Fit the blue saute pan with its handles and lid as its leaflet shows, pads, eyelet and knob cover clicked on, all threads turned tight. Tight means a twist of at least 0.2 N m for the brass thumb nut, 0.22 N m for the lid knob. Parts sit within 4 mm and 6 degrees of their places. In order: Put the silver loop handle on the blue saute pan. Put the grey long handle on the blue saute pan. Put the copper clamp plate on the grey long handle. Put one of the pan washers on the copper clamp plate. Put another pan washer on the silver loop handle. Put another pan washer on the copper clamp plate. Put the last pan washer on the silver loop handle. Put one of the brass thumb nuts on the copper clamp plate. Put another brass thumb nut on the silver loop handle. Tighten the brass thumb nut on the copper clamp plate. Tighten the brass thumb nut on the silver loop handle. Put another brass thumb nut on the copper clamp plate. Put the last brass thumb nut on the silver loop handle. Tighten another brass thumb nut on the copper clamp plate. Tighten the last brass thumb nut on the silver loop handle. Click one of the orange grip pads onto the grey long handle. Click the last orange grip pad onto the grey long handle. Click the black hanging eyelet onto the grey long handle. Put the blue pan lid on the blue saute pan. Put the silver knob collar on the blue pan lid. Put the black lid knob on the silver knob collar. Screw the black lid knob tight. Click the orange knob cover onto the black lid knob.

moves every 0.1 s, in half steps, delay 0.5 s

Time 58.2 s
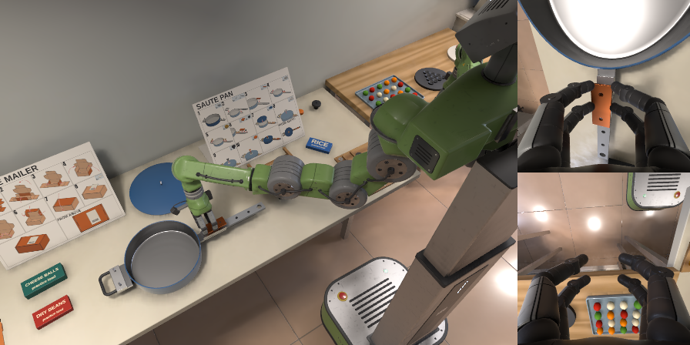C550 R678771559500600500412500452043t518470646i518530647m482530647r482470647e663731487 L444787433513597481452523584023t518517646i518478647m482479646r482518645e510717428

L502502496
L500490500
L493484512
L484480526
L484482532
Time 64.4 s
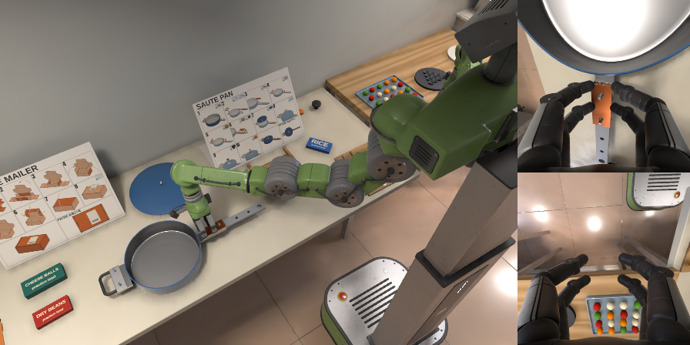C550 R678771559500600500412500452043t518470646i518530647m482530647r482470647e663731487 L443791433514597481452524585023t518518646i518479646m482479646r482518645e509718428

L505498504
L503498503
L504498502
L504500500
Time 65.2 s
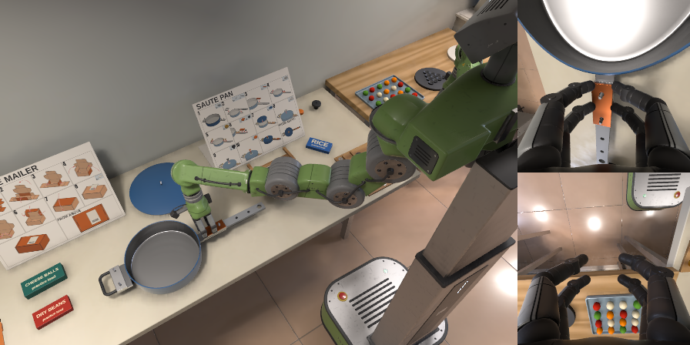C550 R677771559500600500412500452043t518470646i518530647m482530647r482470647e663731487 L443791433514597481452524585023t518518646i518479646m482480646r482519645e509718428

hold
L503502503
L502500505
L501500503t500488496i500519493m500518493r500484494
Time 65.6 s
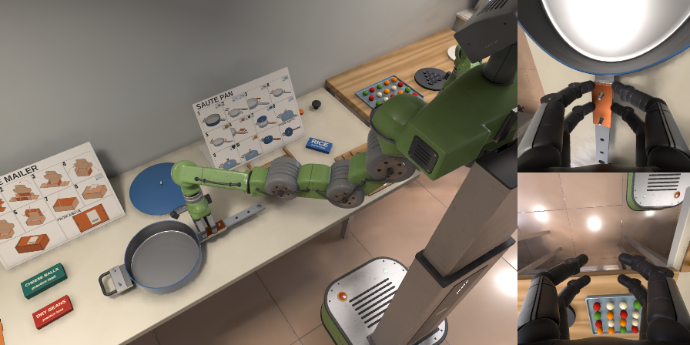C550 R678771559500600500412500452043t518470646i518530647m482530647r482470647e663731487 L443791433514597481452524585024t518518646i518479646m482480646r482519645e509718428

L498500499
L500500496
L503500493
L508500492
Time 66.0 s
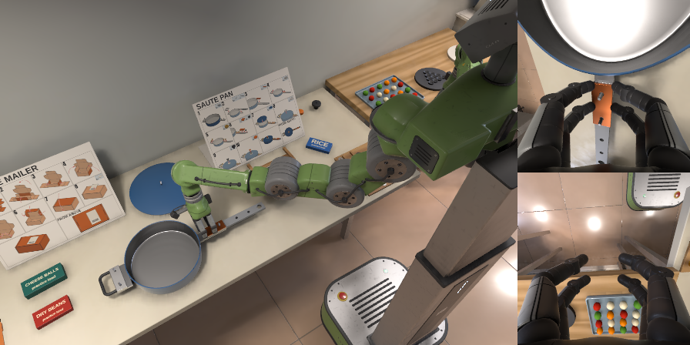C550 R678771559500600500412500452043t518470646i518530647m482530647r482470647e663731487 L443791433514597481452524584024t518518646i518479646m482480646r482519645e509718428

L510500493
L512500499
L513500501
L509500504
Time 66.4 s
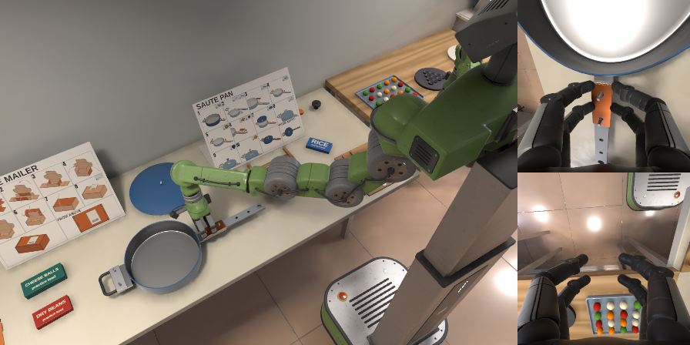C550 R678771559500600500412500452043t518470646i518530647m482530647r482470647e663731487 L443791433514597481452524585023t518518646i518479646m482479647r482518645e508718428

L508500506
L504500506
L502500505
L504500502
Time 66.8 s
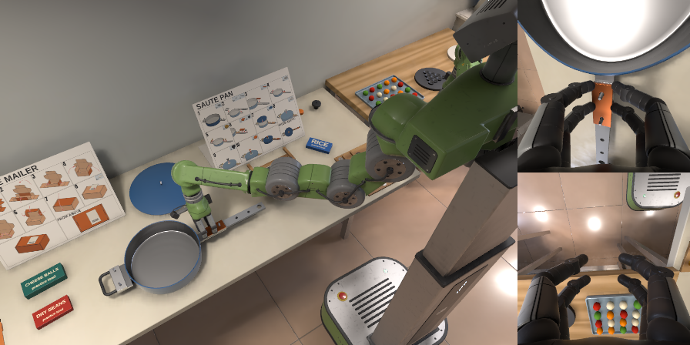C550 R677771559500600500412500452043t518470646i518530647m482530647r482470647e663731487 L443791433514597481452523585023t519518646i518479646m482480646r482519645e509719428

L505500498
L505502498
L505504498
hold
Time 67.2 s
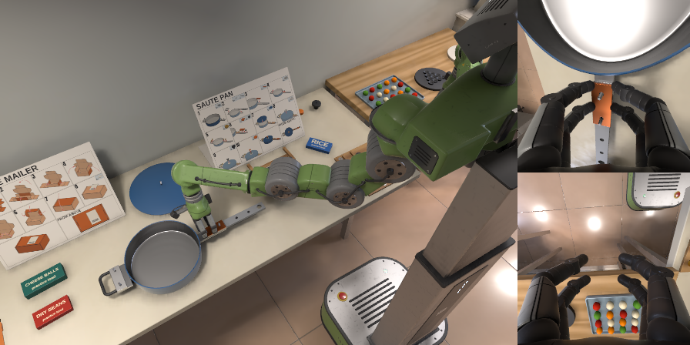C550 R677771559500600500412500452043t518470646i518530647m482530647r482470647e663731487 L443791433514597481452524585023t519518646i518479647m482479647r482518645e509718428

hold
hold
L505488498
L504472500
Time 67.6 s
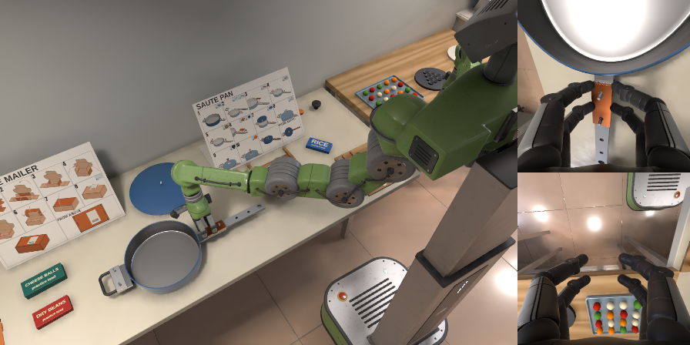C550 R678771559500600500412500452043t518470646i518530647m482530647r482470647e663731487 L443791433514597481452524585023t519518646i518479647m482479647r482518645e509718428

L500464509
L494464519
L486468533
L478474541
L486488527
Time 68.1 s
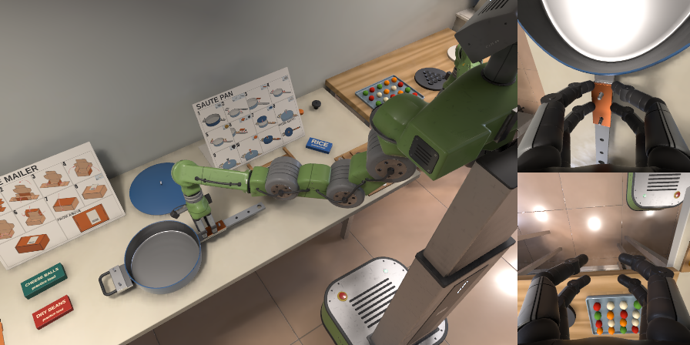C550 R678771559500600500412500452043t518470646i518530647m482530647r482470647e663731487 L443791433514597481452524585023t519518646i518479647m482479647r482518645e509718428

L496494509
hold
L503496497
L504498495
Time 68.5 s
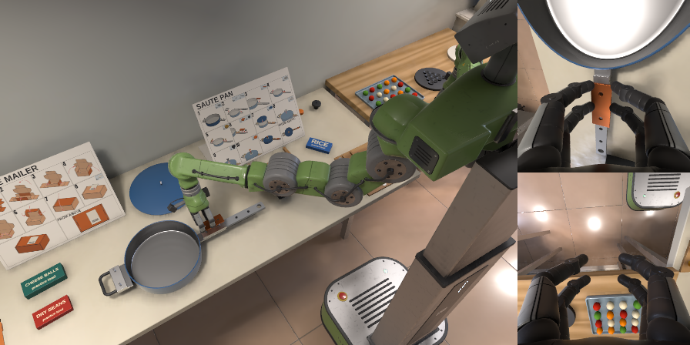C550 R678771558500600500412500452043t518470646i518530647m482530647r482470647e663731487 L441784436514597481452523585023t519517646i518478647m482479647r482517645e507714430

Re499498502 L511502485e510522493
L518508473
L522510466
L520508469
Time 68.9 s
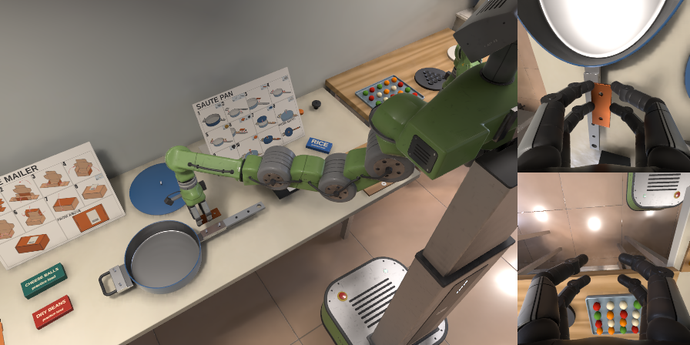C550 R677771559500600500412500452043t518470646i518530647m482530647r482470647e663731487 L439783440515597481452524585023t519517646i518478647m482479647r482517645e504712432

L513510480
L506512492
L503512499
L502512501
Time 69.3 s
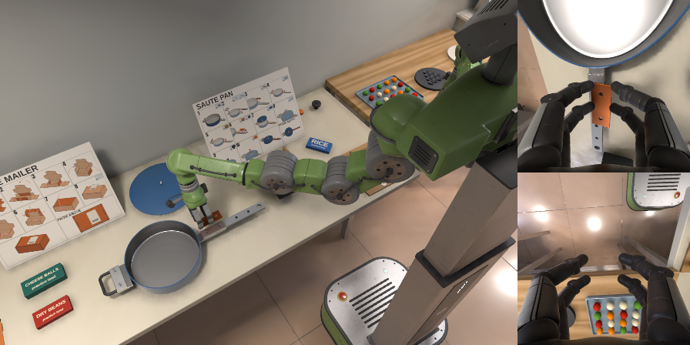C550 R678771559500600500412500452043t518470646i518530647m482530647r482470647e663731486 L441784437514597481452523585023t519517646i518478647m482479647r482517645e507716430

hold
L504510500i500522491m500521491r500488496
hold
hold
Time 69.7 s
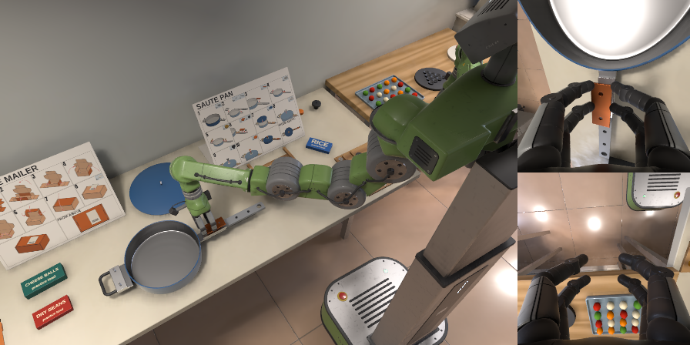C550 R678771559500600500412500452043t518470646i518530647m482530647r482470647e663731486 L443787433514597481452523585023t519517646i518478647m482479647r482517645e509718428

L502504501
L501500503
L499500502501500498500
L501500498
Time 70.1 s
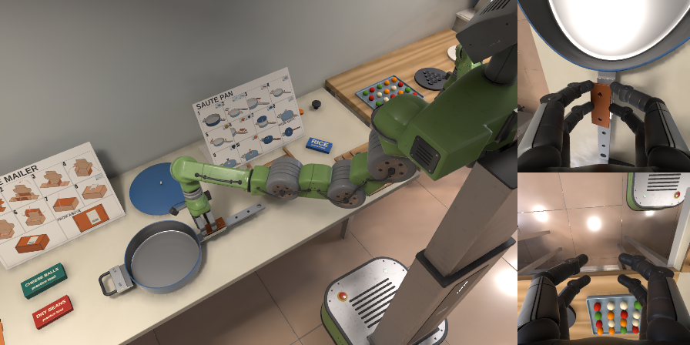C550 R678771559500600500412500452043t518470646i518530647m482530647r482470647e663731487 L443787433514597481452523584023t519516645i518478647m482478647r482516644e509719428

L502498495
L505496493
L507496494
L509498495i500520492m500519492r500486495
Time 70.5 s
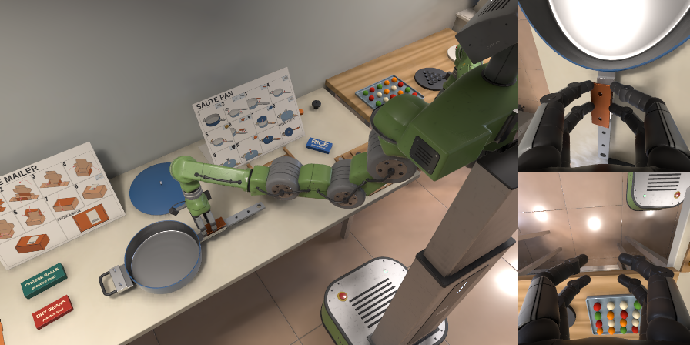C550 R678771559500600500412500452043t518470646i518530647m482530647r482470647e663731487 L443787433514597481452524584023t519516645i518478647m482478647r482516644e509718428

L510498498
L509498500
L507498503t500487495i500518492m500517493r500484494
hold
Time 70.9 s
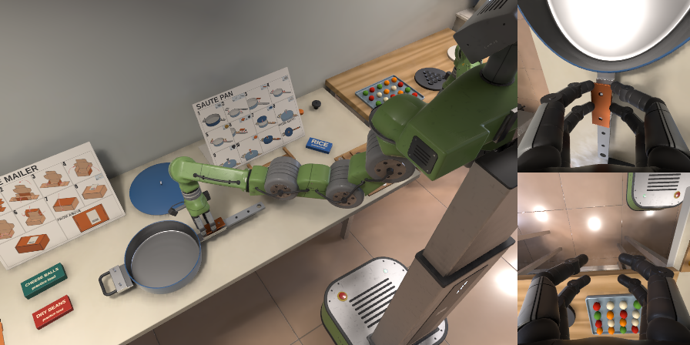C550 R677771559500600500412500452043t518470646i518530647m482530647r482470647e663731486 L443787433515597481452524585023t519517646i518479647m482479647r482517645e509718428

L505498504
L503498503
L504498502
L505498498
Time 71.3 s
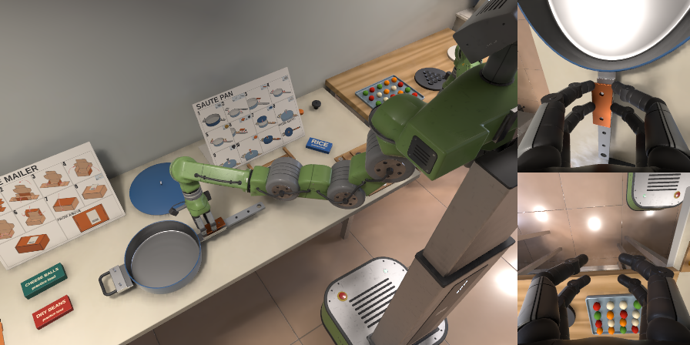C550 R677771559500600500412500452043t518470646i518530647m482530647r482470647e663731486 L443787433514597481452523585023t519518646i518479647m482479646r482519645e510719428

L505502498
L505508498
hold
hold
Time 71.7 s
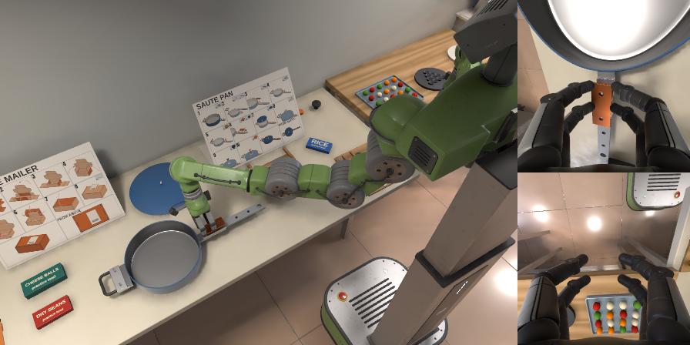C550 R677771559500600500412500452043t518470646i518530647m482530647r482470647e663731486 L443787433514597481452524585023t519517646i518479647m482479646r482518645e509718428

hold
L505512498
L505524498
L504518500
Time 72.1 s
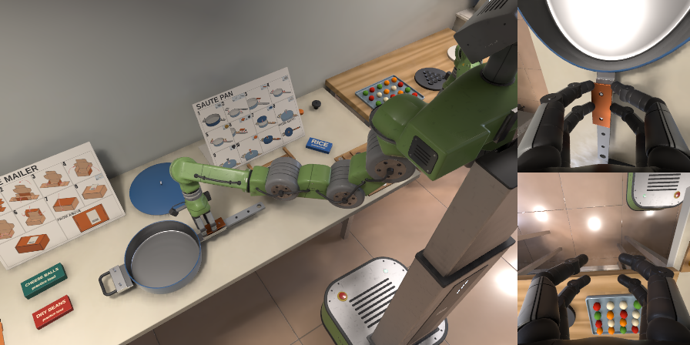C550 R678771559500600500412500452043t518470646i518530647m482530647r482470647e663731486 L443788433514597481452524585023t519517646i518479647m482479646r482518645e509719428

L505508498
hold
L505508498
hold
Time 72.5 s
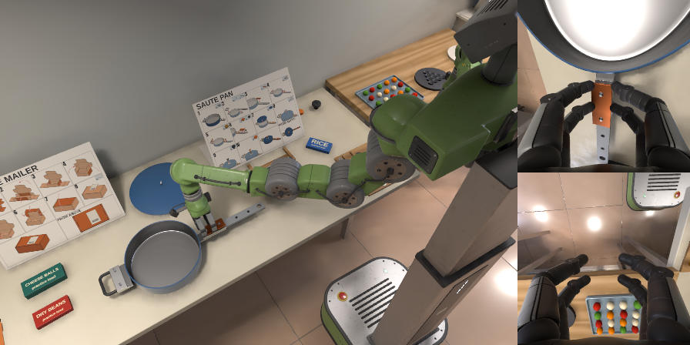C550 R678771559500600500412500452043t518470646i518530647m482530647r482470647e663731486 L443790433514597481452523585023t519517646i518479647m482479646r482518645e509719428

L504502500
L504500502t500489496i500521492m500519493r500486496
L502498501
L501498498
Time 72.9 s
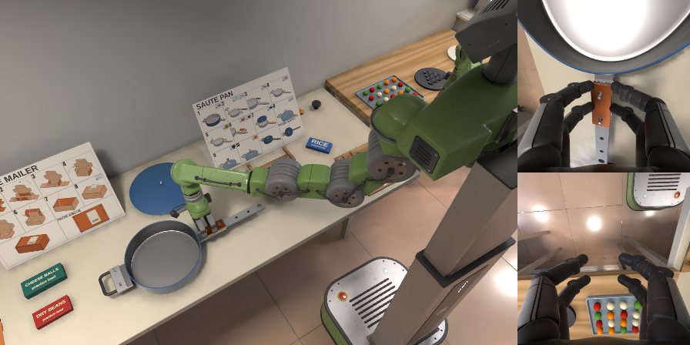C550 R678771559500600500412500452043t518470646i518530647m482530647r482470647e663731486 L443791433514597481452523584023t519517645i518478647m482478646r482517644e509720428

L502500495
L503500493
L507498494
L509498495
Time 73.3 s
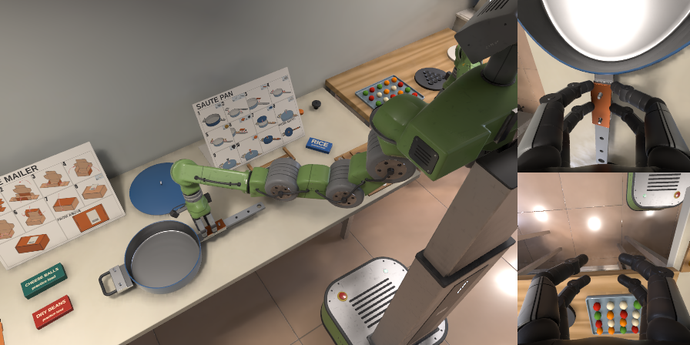C550 R678771559500600500412500452043t518470646i518530647m482530647r482470647e663731487 L443791433514597481452524584023t519517645i518478647m482478647r482517644e509720428

L510498498
L509498500
L508498501i500519492r500484493
L507498503
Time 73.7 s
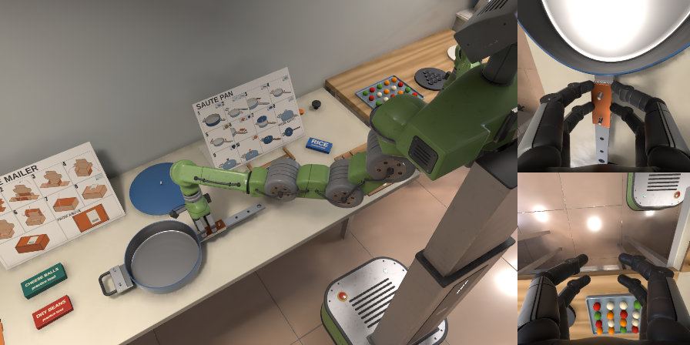C550 R678771559500600500412500452043t518470646i518530647m482530647r482470647e663731486 L443791433515597481452524585023t519517645i518478647m482479647r482518645e508720428

L505498504
L503498503
L504498500
L505498498
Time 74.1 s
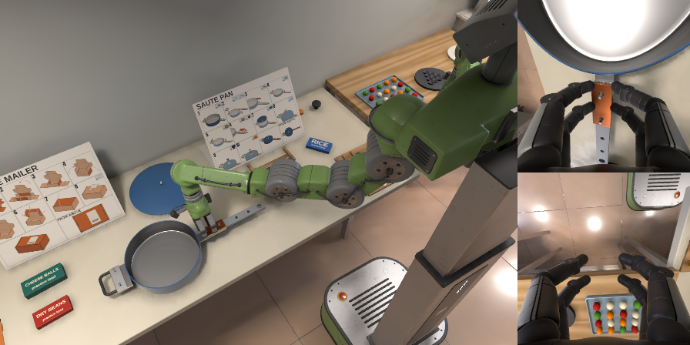C550 R677771559500600500412500452043t518470646i518530647m482530647r482470647e663731486 L443791433514597481452523585023t519518646i518479647m482479646r482518645e509720428

L505502498
L505506498
hold
hold
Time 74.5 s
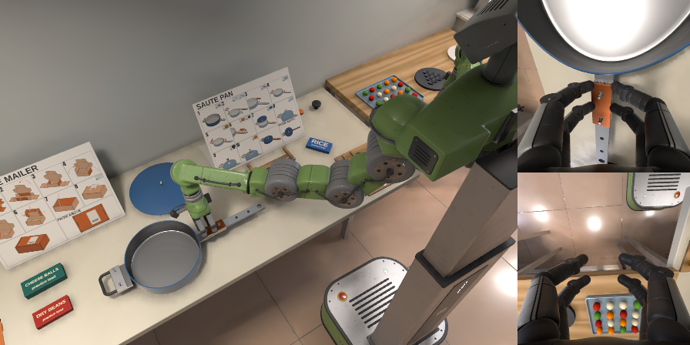C550 R677771559500600500412500452043t518470646i518530647m482530647r482470647e663731486 L443791433514597481452524585023t519517645i518478647m482479647r482517644e509720428

hold
L504500502
L503498503
L501498503
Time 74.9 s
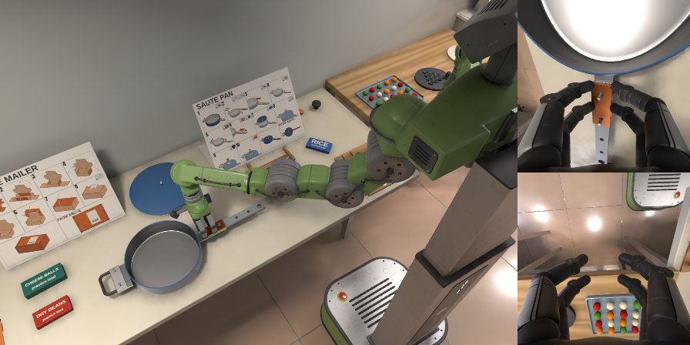C550 R678771559500600500412500452043t518470646i518530647m482530647r482470647e663731486 L443791433514597481452524585023t519517645i518478647m482479647r482518644e509720428

L499498497
L501498494
L503498493
L508498492
L510498493
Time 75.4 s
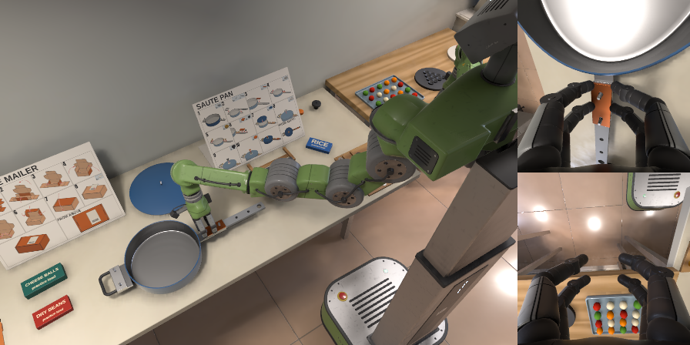C550 R678771559500600500412500452043t518470646i518530647m482530647r482470647e663731486 L443791433514597481452524584023t519517645i518478647m482479647r482517644e509720428

L512498497
L513500501
L509500504
L507500505
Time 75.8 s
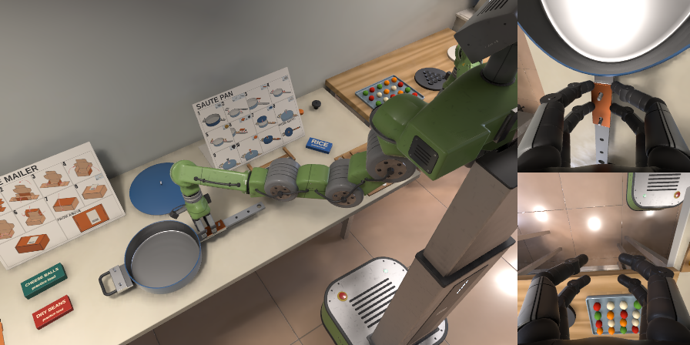C550 R678771559500600500412500452043t518470646i518530647m482530647r482470647e663731487 L443791433514597481452524585023t519517645i518479647m482479647r482518644e508720428

L502498505
L500498504
L502498501
L503500497i500519493r500486496
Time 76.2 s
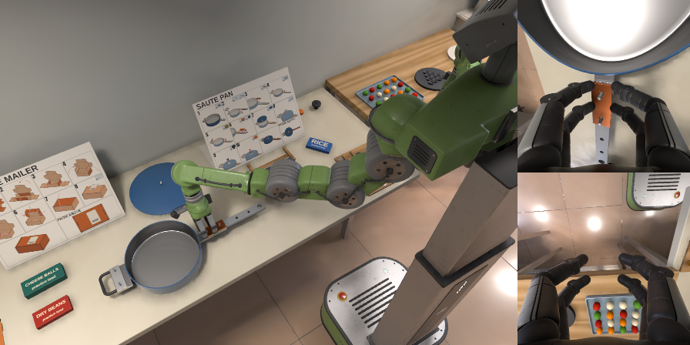C550 R677771559500600500412500452043t518470646i518530647m482530647r482470647e663731486 L443791433514597481452523585023t519518646i518479646m482479647r482518644e510721428

hold
L503502497
Li500520492m500519492r500485494
hold
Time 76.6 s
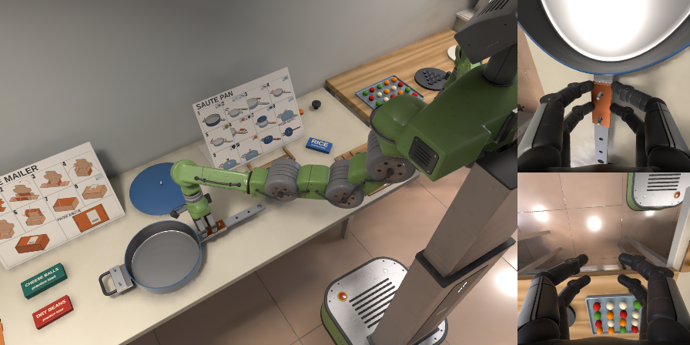C550 R678771559500600500412500452043t518470646i518530647m482530647r482470647e663731487 L443791433514597481452524584023t519517645i518478647m482479647r482517644e509720428

hold
L504488500
L505472498
L508462491
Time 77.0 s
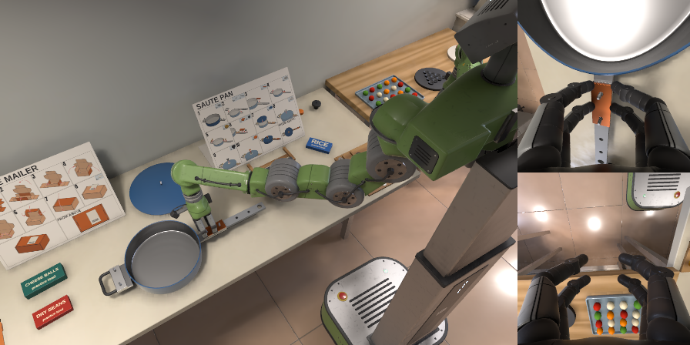C550 R678771559500600500412500452043t518470646i518530647m482530647r482470647e663731486 L443791433514597481452524585023t519517645i518478646m482479647r482518645e509720428

L515464480
L524472465
L526478461
L517488470
hold
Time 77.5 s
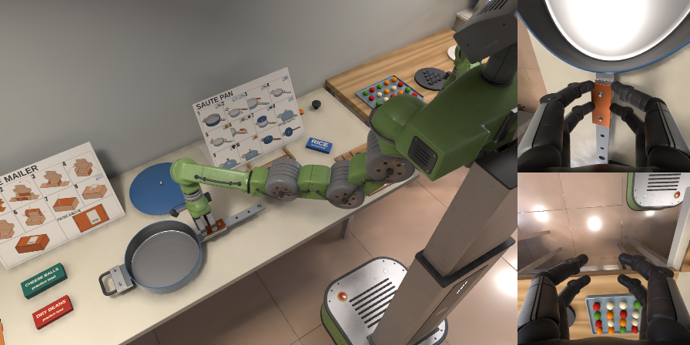C550 R677771559500600500412500452043t518470646i518530647m482530647r482470647e663731487 L443788433514597481452524585023t519517645i518479647m482479647r482518645e509720428

hold
hold
hold
hold
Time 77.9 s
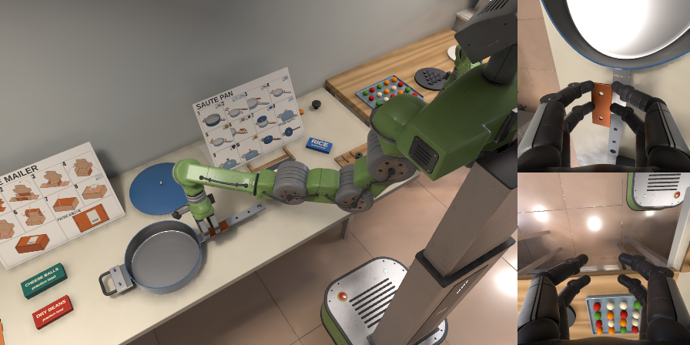C550 R678771559500600500412500452043t518470646i518530647m482530647r482470647e663731486 L448783426514597481452523585023t519518646i518479647m482479647r482518645e514719424

L494500513498500499500
L484504526497500501500
L481504533497500501500
L483504530497500501500
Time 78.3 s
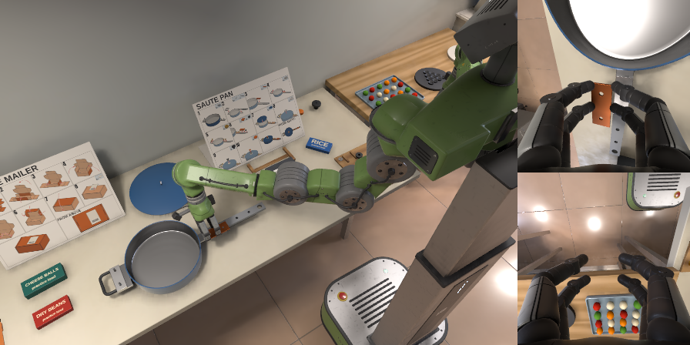C550 R677771559500600500412500452043t518470646i518530647m482530647r482470647e663731487 L447783426515597481452524585023t519518646i518479647m482479647r482518645e514719424

L489508519
L499512506
L503512497
L503510497
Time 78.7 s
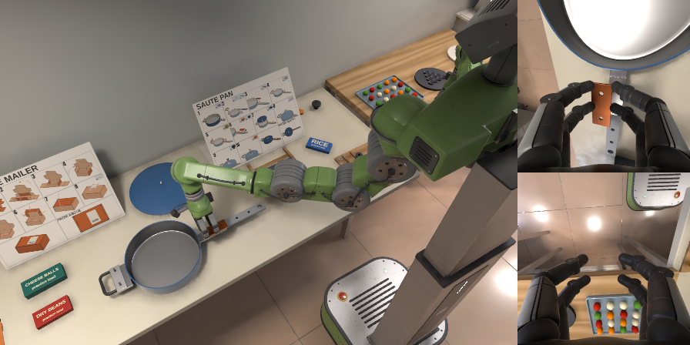C550 R678771559500600500412500452043t518470646i518530647m482530647r482470647e663731486 L445784430515597480452525584023t519518646i518479647m482479647r482518645e512718426

L503506499
hold
hold
hold
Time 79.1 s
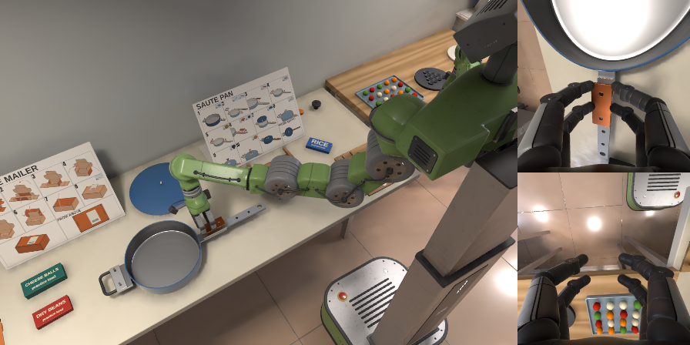C550 R677771559500600500412500452043t518470646i518530647m482530647r482470647e663731486 L443786433515597478452526584023t519518646i518479647m482479647r482518645e509718428

L503502499
L503510499
L503512499
L503510499
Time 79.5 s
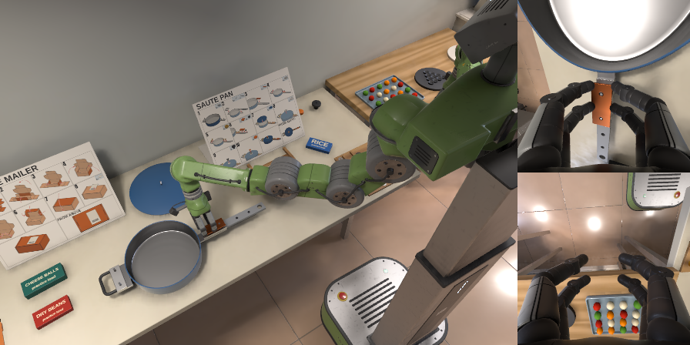C550 R678771559500600500412500452043t518470646i518530647m482530647r482470647e663731486 L443788433514597479452526584023t519518646i518479647m482479647r482518645e509719428

L503506499
hold
hold
hold
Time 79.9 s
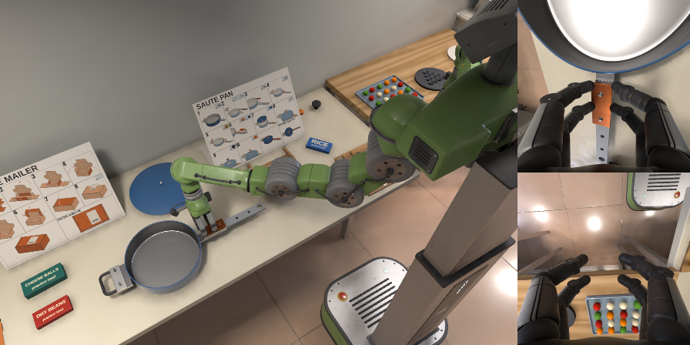C550 R678771559500600500412500452043t518470646i518530647m482530647r482470647e663731486 L443790433514597479452526584023t519518646i518479647m482479647r482518645e509719428

Lt500494498i500510497m500509497r500492497
Lt500501500i500499500m500499500r500499500
Lr500501500
Lt500502500i500498500m500498500r500502500
Lt500502500i500498500m500498500r500502500
Lt500503500i500497500m500497500r500503500
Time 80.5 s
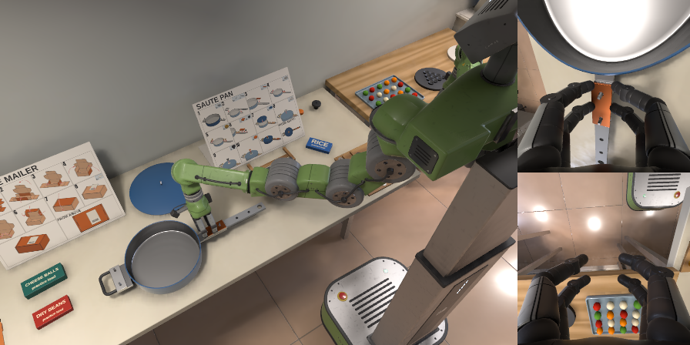C550 R678771559500600500412500452043t518470646i518530647m482530647r482470647e663731486 L443791433514597479452526584023t519518646i518479647m482479647r482518645e509720428

Lt500508501i500494500m500494500r500508501
hold
Lt500506501r500506501
hold
Lr500502501
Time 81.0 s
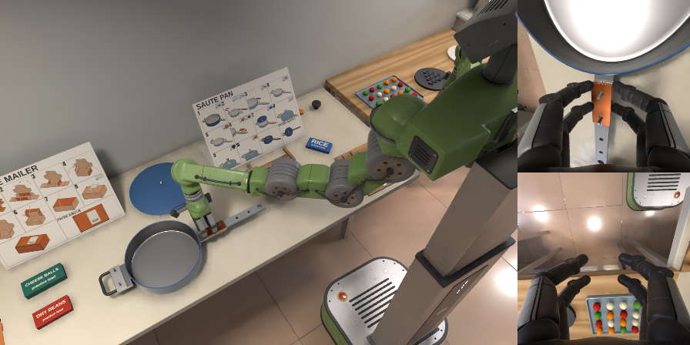C550 R678771559500600500412500452043t518470646i518530647m482530647r482470647e663731486 L443791433514597479452526584027t519520646i518477647m482477647r482520645e509720428

hold
L503488499
L503470499
L501456498
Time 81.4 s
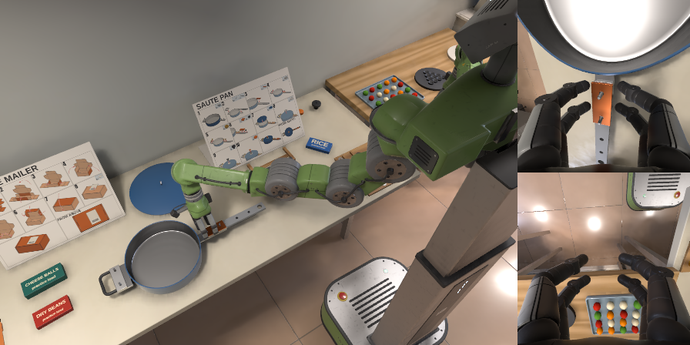C550 R678771559500600500412500452043t518470646i518530647m482530647r482470647e663731487 L443791433514597479452526584040t519527647i518471647m482472647r482527646e509720428

L503454499
L503464499
L503482499
hold
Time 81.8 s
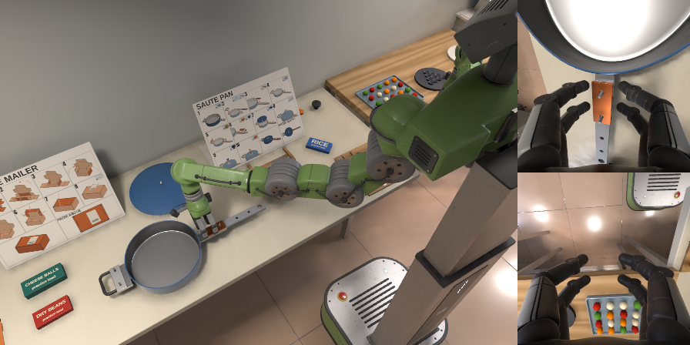C550 R678771559500600500412500452043t518470646i518530647m482530647r482470647e663731486 L443789433514597479452525584042t519528647i518471647m482471647r482529647e509720428

hold
Rt500499500i500501500m500501500r500499500
Rt500493503i500507502m500507502r500493502
Rt500479504i500521503m500521503r500479503
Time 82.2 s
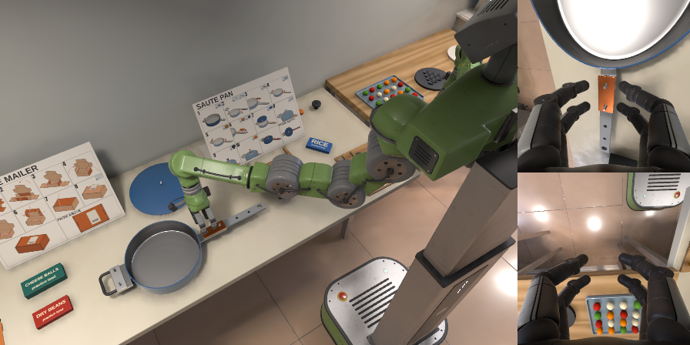C550 R678771559500600500412500452043t518470646i518530647m482530647r482470647e663731486 L443782433514597479452525584042t519528647i518471647m482471647r482529647e509716428

Rt500466502i500534502m500534502r500466502
Rt500467498i500536498m500536498r500464498
Rt500477496i500525496m500525496r500475496
Rt500488497
hold
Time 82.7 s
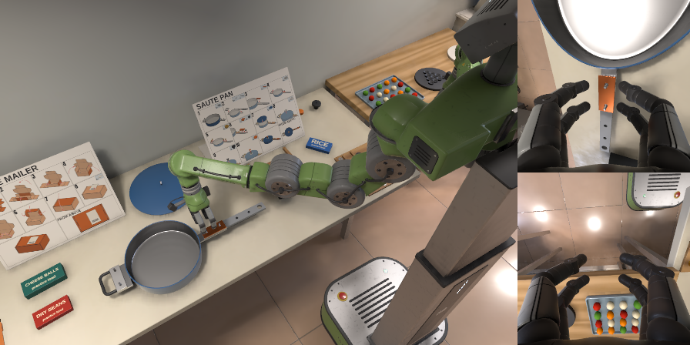C550 R678771559500600500412500452051t518466648i518533648m482533648r482467648e663731487 L443782433514597479452526584042t519528647i518471647m482471647r482529647e509716428

hold
Ri500501500m500501500r500499500
Lt500502500i500499500m500499500r500501500
Lt500511502i500490502m500490502r500510502
